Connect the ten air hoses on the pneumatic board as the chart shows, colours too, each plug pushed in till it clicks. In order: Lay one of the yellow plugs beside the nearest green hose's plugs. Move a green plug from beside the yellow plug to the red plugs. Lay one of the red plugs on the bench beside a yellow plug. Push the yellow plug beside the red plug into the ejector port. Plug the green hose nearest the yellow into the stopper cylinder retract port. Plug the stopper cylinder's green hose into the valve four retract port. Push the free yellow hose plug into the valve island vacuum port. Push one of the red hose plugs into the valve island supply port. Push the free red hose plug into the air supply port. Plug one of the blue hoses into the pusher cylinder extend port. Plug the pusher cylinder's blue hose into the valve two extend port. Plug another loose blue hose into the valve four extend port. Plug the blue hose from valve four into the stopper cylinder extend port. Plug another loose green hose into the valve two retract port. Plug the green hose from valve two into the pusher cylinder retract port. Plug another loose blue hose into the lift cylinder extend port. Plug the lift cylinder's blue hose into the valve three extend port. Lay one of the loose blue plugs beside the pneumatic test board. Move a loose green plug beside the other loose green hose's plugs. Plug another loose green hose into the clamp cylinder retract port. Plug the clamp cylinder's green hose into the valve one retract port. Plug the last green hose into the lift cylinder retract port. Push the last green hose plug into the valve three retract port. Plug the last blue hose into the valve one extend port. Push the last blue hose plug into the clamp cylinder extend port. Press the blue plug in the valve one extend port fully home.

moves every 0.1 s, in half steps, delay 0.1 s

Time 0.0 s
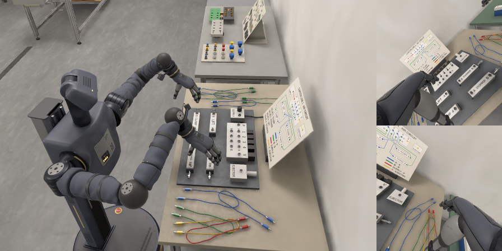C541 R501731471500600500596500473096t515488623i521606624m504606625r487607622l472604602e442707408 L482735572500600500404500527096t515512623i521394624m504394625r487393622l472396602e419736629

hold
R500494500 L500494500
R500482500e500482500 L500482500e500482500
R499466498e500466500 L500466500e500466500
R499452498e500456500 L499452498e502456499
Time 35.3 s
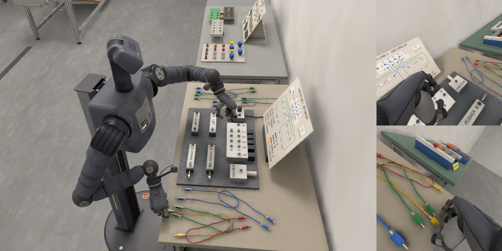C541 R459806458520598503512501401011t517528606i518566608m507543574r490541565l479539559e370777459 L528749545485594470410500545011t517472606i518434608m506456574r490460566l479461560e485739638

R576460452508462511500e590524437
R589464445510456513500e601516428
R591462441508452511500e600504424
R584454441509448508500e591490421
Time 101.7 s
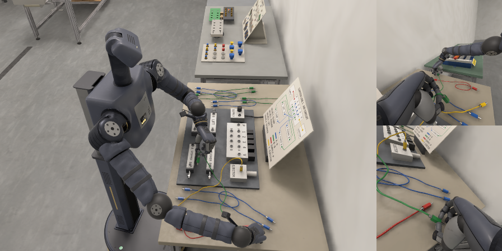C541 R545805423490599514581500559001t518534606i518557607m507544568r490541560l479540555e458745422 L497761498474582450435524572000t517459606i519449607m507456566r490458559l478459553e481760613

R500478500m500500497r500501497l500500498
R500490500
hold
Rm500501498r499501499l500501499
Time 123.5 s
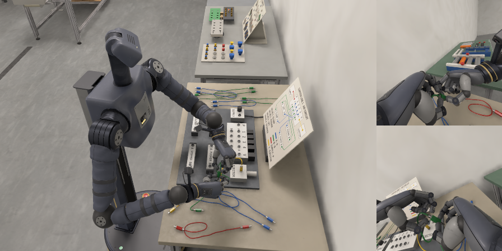C541 R517760468534536587593501463002t518534606i519557608m507545562r490543555l478542551e401769429 L517755469480586454436524573006t518468607i518438608m506456575r490460566l478461559e497758579

L504502502488504511500
L505506504480506520500t500497500i500503500
L506506505484504515500t500498499i500502499m500500499l500500499
Lt500498500i500503500l500501500
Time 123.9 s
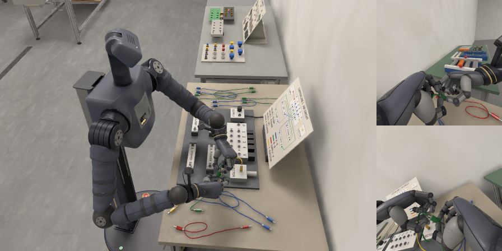C541 R516760468534536587593501463002t518534606i519557608m507545562r490543555l478542551e401769429 L517755469474583450436524573006t518468607i518438608m506456575r490460566l479461560e496759581

Lt500499499i500502499
Lt500499500i500501500
Lt500499499i500502499
Lt500500501i500500501l500499500
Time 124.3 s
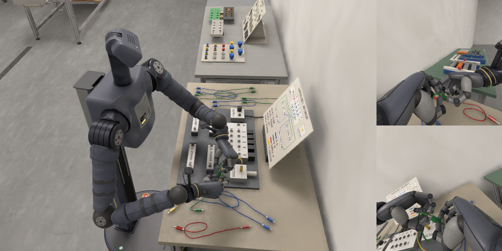C541 R517760468534536587593501463002t518534606i519557608m507545562r490543555l478542551e401769429 L518755470470579446436525572001t518465606i518441607m507456574r490460566l479461560e495760582

L497502500t500499499i500502499l500499499
L496506495t500497501i500503501l500499500
Lt500496500i501504500
Li500502501
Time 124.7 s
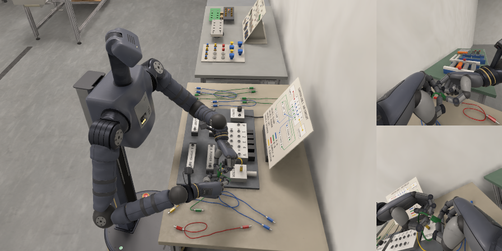C541 R517760468534536587593501463002t518534606i519557608m507545562r490543555l478542551e401769429 L517756469470579446436525572000t517464606i518443607m507456574r490460566l479461559e495760582

Lt500500499i500501499
Lt501498498i501504497m500500498r500500498l500500498
Lt501495497i501506496m500500497r500500497
Li501505497m500500497l501500497
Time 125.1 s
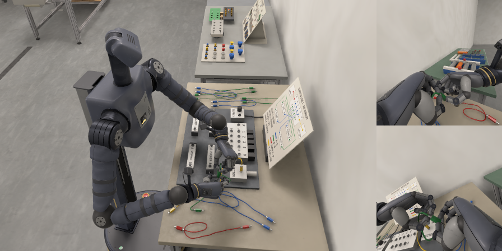C541 R517760468534536587593501463002t518534606i519557608m507545562r490543555l478542551e401769429 L517756469470579446436525572000t518463605i519444607m507456573r490460565l479460559e495760582

Li501505498m500500497r500500497
Lm500500497r500500497l501499498
Lm500500497l500500498
Lt501494498i501506497m500500497r500500497l500500498
Rt501505498i501494496
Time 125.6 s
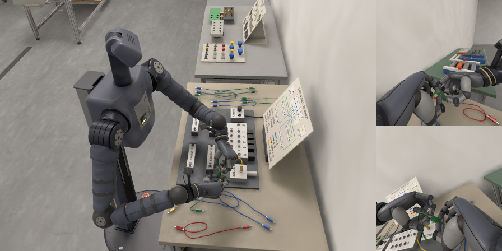C541 R517760468534536587593501463002t518534606i519557608m507545562r490543555l478542551e401769429 L517756469470579446436525572000t518463605i519444607m507456568r491460561l479460555e495760582

Rt500502499i500498499 Lm500500497r499499497l500500498
Rt500499500i500501500
Rt500497500i500502500 Lm500500497l500499498
Rt500496500i500503500
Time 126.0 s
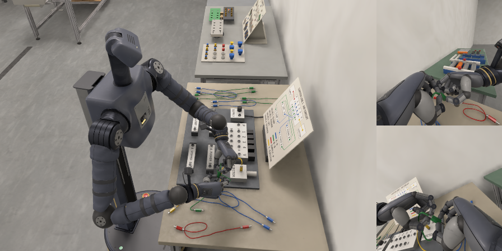C541 R516760468534536587593501463002t518534606i519558608m507545562r490543555l478542551e401769429 L517756469470579446436525572000t518462605i519444607m507456565r490459558l479460553e495760582

Rt500495500i499504500 Lt500497499i500504498m500499498r500499499
Rt500496500i499506500m500499505r500499504l500498503 Lt500498499i500503499m500499500r500498499l500499499
Rt500498500i499505500m500499506l500499503 Lm500500502r500499500l500500501
Rm500501507r500498507l501498506 Lr500499501
